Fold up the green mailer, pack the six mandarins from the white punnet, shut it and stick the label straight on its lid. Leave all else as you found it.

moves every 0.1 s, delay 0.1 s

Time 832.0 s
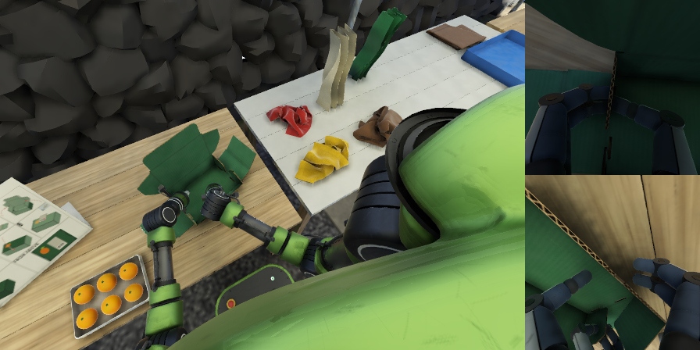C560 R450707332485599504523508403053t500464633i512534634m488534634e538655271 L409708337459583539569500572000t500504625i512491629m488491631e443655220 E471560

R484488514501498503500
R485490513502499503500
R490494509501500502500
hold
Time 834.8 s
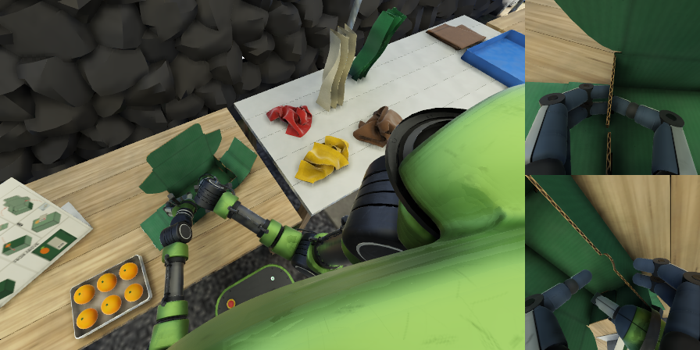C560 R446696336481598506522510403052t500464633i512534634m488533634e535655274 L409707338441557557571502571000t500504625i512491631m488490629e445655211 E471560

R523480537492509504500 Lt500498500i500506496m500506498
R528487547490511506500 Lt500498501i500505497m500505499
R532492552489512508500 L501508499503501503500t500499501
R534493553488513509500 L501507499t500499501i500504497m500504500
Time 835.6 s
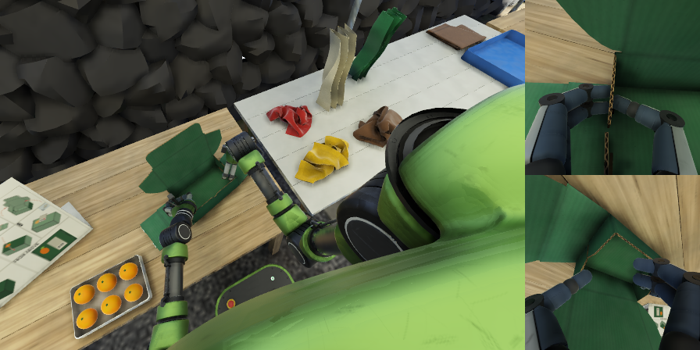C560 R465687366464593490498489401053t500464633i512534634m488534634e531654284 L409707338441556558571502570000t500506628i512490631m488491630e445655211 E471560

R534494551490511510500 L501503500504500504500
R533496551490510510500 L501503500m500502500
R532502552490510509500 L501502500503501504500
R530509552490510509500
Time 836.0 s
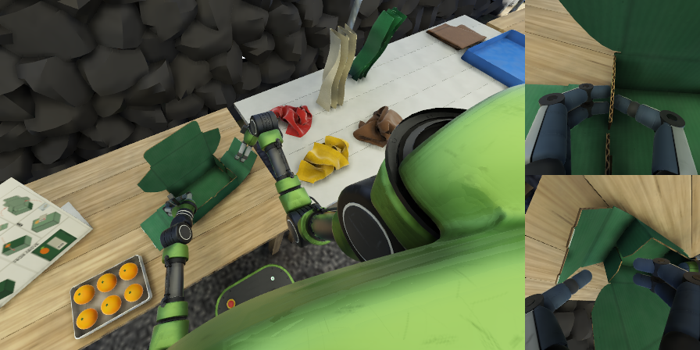C560 R477685384451586485487475404053t500464633i512534634m488534634e531651296 L409706338440554559571502570000t500507628i512490631m488491630e445655211 E471560

R527518550490511509500
R522527545491511509500 Li500502498
R514539535493512508500 L501503499502500503500
R504548524495512506500
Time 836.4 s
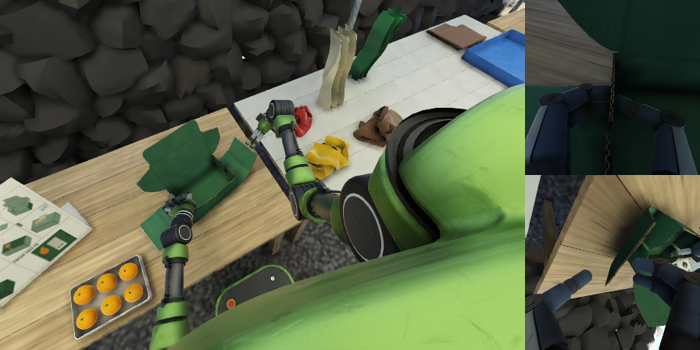C560 R487692404438576481478460411053t500464633i512534634m488534634e534643315 L409706338440553560572502570000t500507629i512490632m488491630e445655210 E471560

R493554507498511504500
R485552495500509503500
R486536490501506501500
R492517494
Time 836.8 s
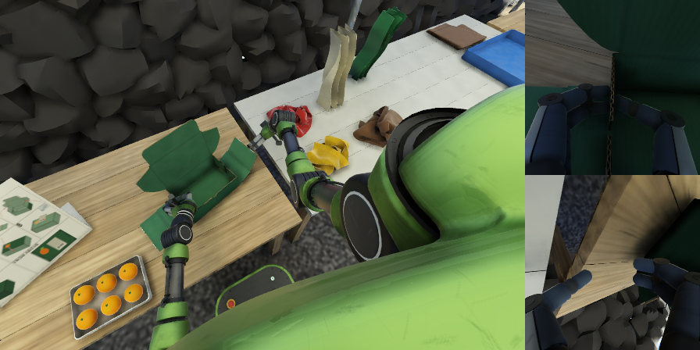C560 R486708407432571485471455416053t500464633i512534634m488534634e533641317 L409706338440553560572502570000t500507629i512490631m488491630e445655210 E471560

hold
L501503499502500502500
R498502497
hold
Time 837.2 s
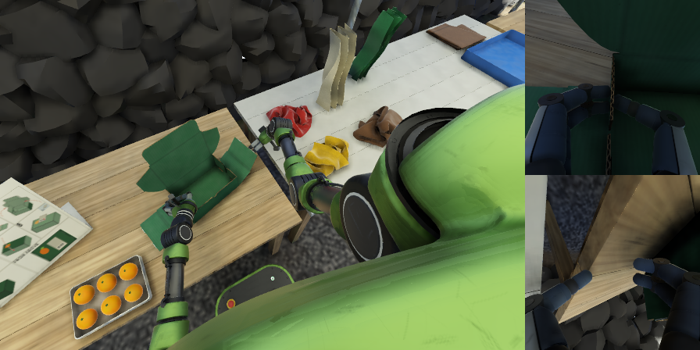C560 R484712407431572489468456416052t500465632i512534634m488534634e532642316 L409706338440553560571502570000t500507629i512490631m488491630e445655210 E471560

Rt500499501 L500504498
L501504498501500501500
L501504497
hold
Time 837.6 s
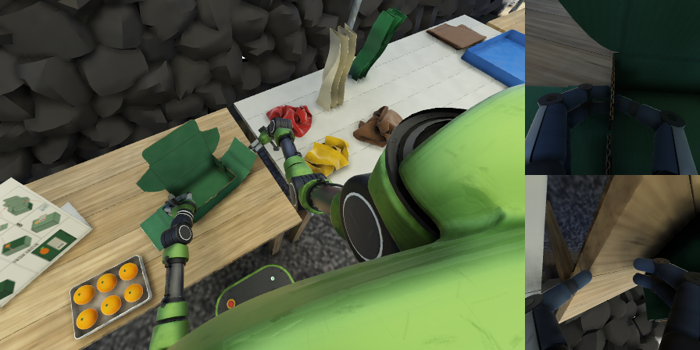C560 R484712407431572489468456416053t500464632i512534634m488534634e532642316 L409706338440553560571502570000t500507629i512490631m488491630e445655210 E471560

Li500502500
L501504498501500502500
Rt500499502
hold
hold
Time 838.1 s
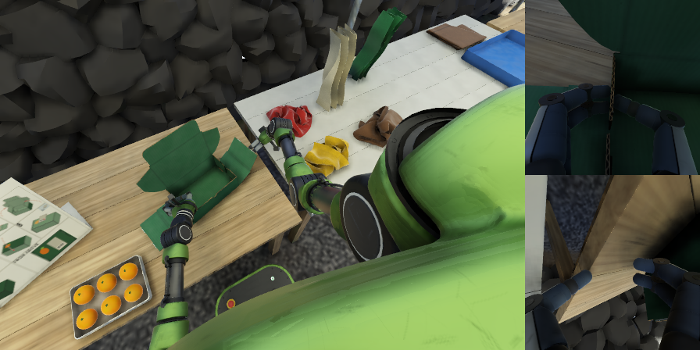C560 R484712407431572489468456416053t500464633i512534634m488534634e532642316 L409706338440554559571502570000t500507629i512490632m488491631e445655210 E471560

R493502495500496506500 Lt500496497i500503498m500503498
R488501493500494512500 Lt500490493i500508496m500508496
R483496487495495512500 Lt500485487i500513492m500513492
R478491481490497507500t500501501 Lt500482485i500516491m500515491
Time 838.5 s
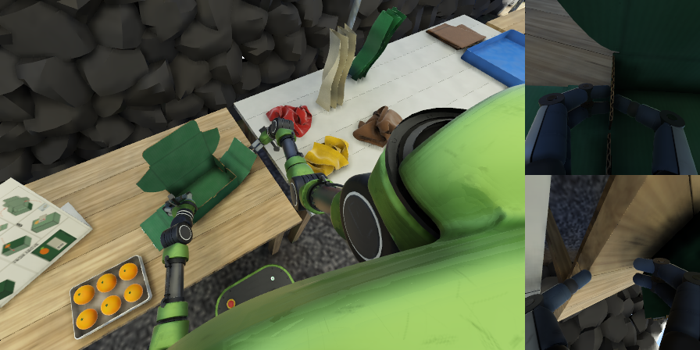C560 R484712407428568488472455415055t500463633i512534634m488534634e533642316 L409706338440554559571502570000t500507628i512490631m488491630e445655211 E471560

R474485477488498499500t500504501 Li500515491
R471481474489498494500t500510500 Lt500484486
R468479471491498493500t500516498 L499503497
R477476478493500492500t500506498 Lt500484487m500516491
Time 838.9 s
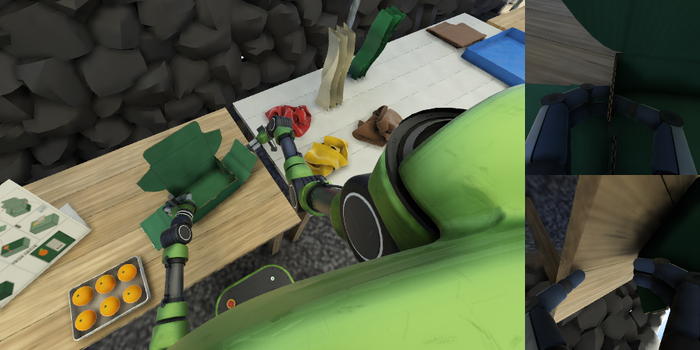C560 R478707400427565481472446420058t500459635i512534634m488534634e530643313 L408706337440554559571503570000t500505627i512492631m488491630e444655209 E471560

R483477481494501492500t500501499
R484480483495501493500
R483483481496501494500t500499500
R481484480496501495500t500499500
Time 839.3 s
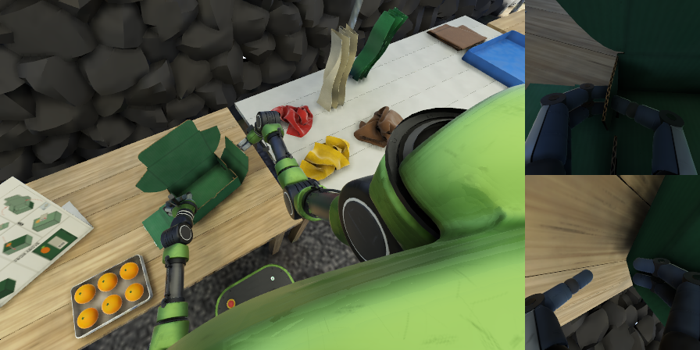C560 R472700394434571477466444425052t500465633i512534634m488534634e529644311 L409706338440554559571502570000t500505626i512492631m488492630e446655210 E471560

R480485478497501495500
R478487478498501496500m500501500
R479490477498501497500
R479494477498501497500
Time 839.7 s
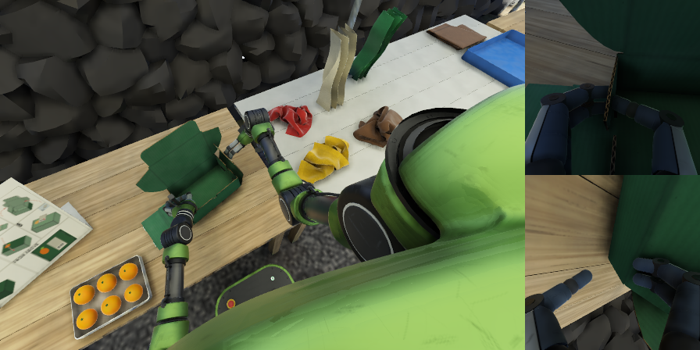C560 R464694386438574475461443428052t500465633i512534634m488534634e525646307 L409706338440554559571502570000t500505626i512492631m488492630e446655210 E471560

R479499477499501498500i500501501
R479504477499501498500
R479509478499502498500i500504502
R480513479500502498500i500507503
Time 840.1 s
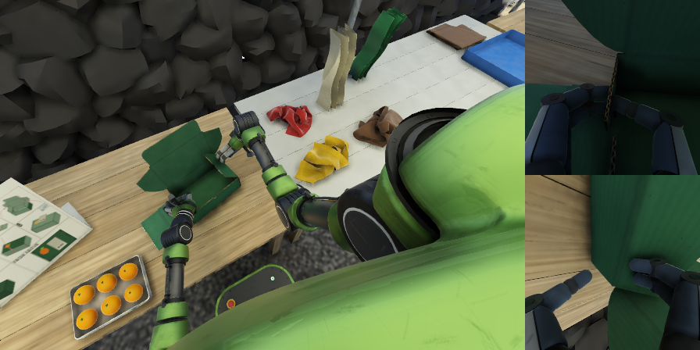C560 R456694378440576475458443429050t500465633i512530632m488535634e523647303 L409706338440554559571503570000t500505626i512492631m488491630e445655210 E471560

R486512485i500507503
Ri500506502 Lt500485488m500516489
Ri500504502
Ri500502501
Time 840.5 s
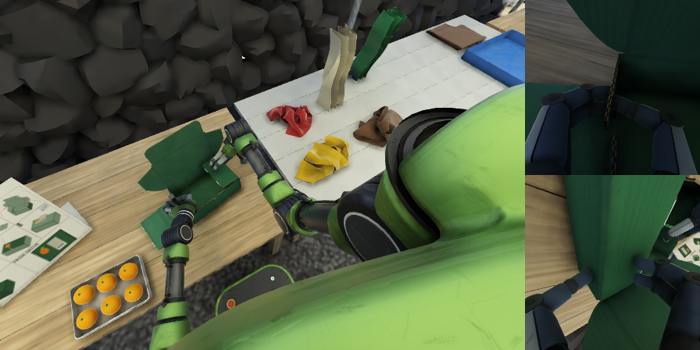C560 R452697374441577476456444430054t500464633i512537634m488535634e522648301 L409706338439554559571503570000t500505626i512492631m488491630e445655210 E471560

Ri500500501
hold
R501503498498500498500i500498500m500495496
R505508496495501496500m500495497
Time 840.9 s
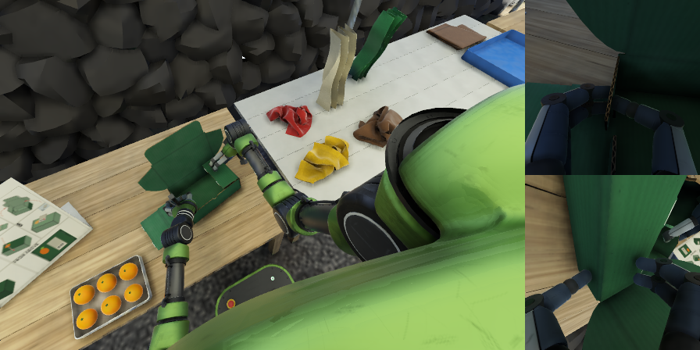C560 R452697373441577475456444430054t500464633i512538635m488534633e522648301 L409706338439554559571503570000t500505626i512492631m488491630e445655210 E471560

R508512493492502494500m500495497
R510515492491502493500i500497500m500496499
R510514492490502492500m500495500
R509514493491501492500m500495500
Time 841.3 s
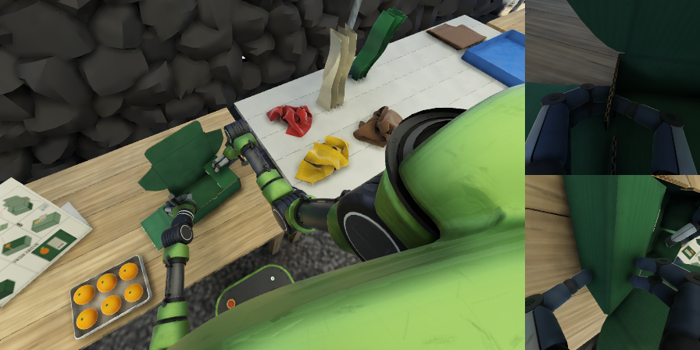C560 R455702371446578468450440438051t500464633i512536635m488529631e521646304 L409706338439554559571503570000t500505626i512492631m488491630e445655210 E471560

R509513494492501493500t500505499i500495499m500497499
R508511495494501495500
R506509498495501497500t500505498m500497499
R504507499i500498499
